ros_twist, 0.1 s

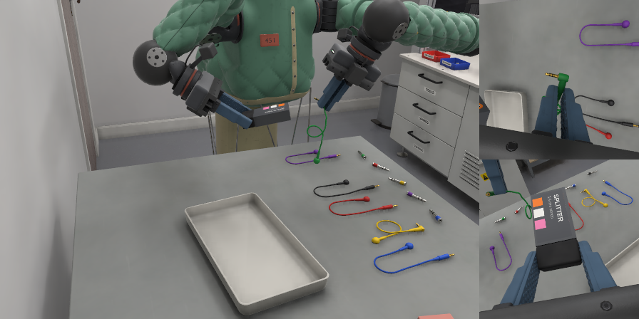R 748 -389 188, 39 76 -53, 90 -44 2, 46. L 741 -193 187, -27 -41 -87, 22 85 -47, 6. Camera 1529 -729 526, -82 34 -46, 39 92 0

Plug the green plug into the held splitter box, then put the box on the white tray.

right_twist: {linear: {x: 0.111, y: -0.018, z: 0.091}, angular: {x: 0.29, y: -0.14, z: -0.21}}
right_gripper: {position: 0.036}
left_twist: {linear: {x: 0.024, y: -0.090, z: 0.074}, angular: {x: -0.13, y: 0.87, z: 0.90}}
left_gripper: {position: 0.000}
